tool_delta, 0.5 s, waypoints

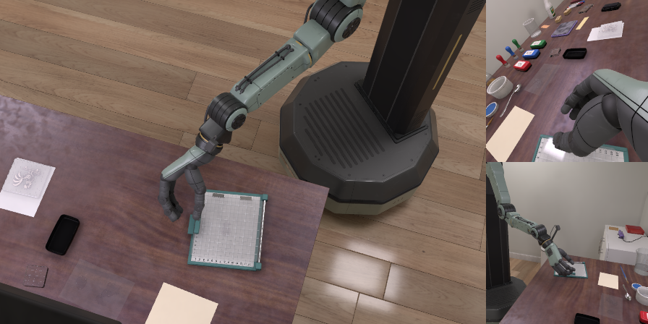R -146 1385 508, 9 59 -80, -96 27 10, 36, tips 19 29 149, 27 83 150, 5 84 150, -16 85 145. Camera 2228, -1 91 42, 100 1 0

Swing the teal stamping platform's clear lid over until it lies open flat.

R494503528500500500500t500499500i500500500m500500500r500500500
